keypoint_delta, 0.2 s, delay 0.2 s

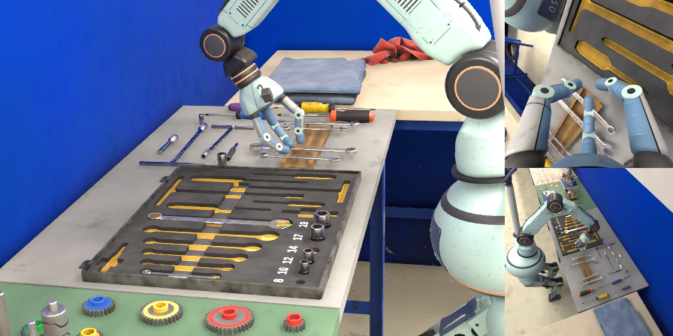R 53 551 1656, 52 84 -15, -81 54 22, 25, tips 0 -20 147, 18 10 147, -18 10 147. Base. Camera 1423, -2 34 94, 100 5 0

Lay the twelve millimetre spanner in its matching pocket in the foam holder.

R530508558504498499497503502i500500500m499501500 B500500500
